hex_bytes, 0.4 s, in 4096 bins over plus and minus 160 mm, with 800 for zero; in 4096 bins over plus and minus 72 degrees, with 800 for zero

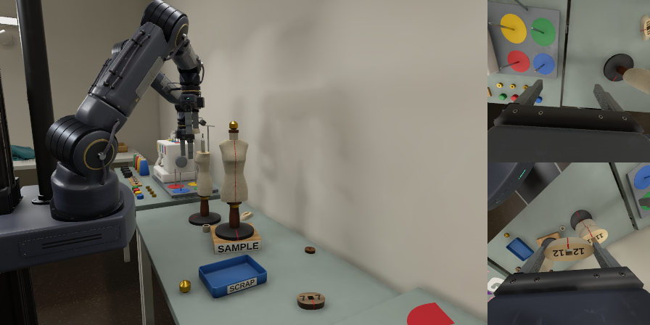R -183 61 1054, 3 100 -1, 6 1 100, 93. L -263 192 1327, 0 100 0, 47 0 -88, 102. Base. Camera 429, 0 17 99, 100 0 0

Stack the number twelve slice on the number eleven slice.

707B047BB7F98265BA3138187C682D80080080012F800800800
